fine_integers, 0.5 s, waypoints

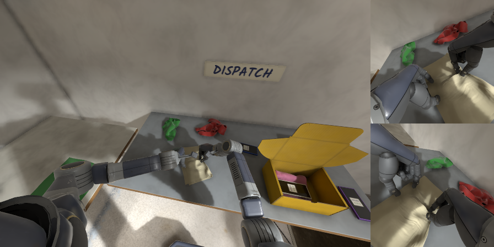R 556 1 15, -16 20 -97, 79 62 0, 0, tips 16 37 125, 17 51 125, 6 45 63, -10 43 56, -22 42 51. L 516 91 30, 6 -25 -97, -98 -21 0, 22, tips 15 -21 124, 15 -73 125, 6 -44 74, -10 -40 66, -22 -39 59. Base. Head 10 42. Camera 115 15 684, 73 13 -67, 17 -98 0
55595,62,1526,-12681,-26131,-1691,0,1585,3714,12470,1665,5100,12541,601,4501,6286,-1007,4254,5596,-2185,4162,5087,51607,9145,3012,23059,-18646,3041,2233,1501,-2099,12431,1523,-7272,12520,641,-4392,7412,-989,-4005,6614,-2175,-3938,5935,0,0,0,1747,7346

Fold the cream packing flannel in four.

55484,61,1213,-12669,-26125,-1641,0,1590,5297,11899,1871,3715,11970,602,4502,6275,-971,4141,5683,-2107,4053,5228,51908,9006,2909,22627,-19406,2650,1803,1506,-2489,12431,1523,-6972,12520,636,-4389,7453,-994,-4006,6629,-2126,-3956,5856,13,49,-5,1753,7346
